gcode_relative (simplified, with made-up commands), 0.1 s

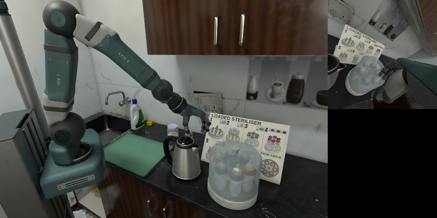R 519 -86 366, 7 -6 -100, 98 -16 8, 45, tips 16 17 124, 24 77 126, 6 77 126. Base. Camera 164 -662 752, 33 86 -38, 92 -38 -7

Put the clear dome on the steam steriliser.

M2
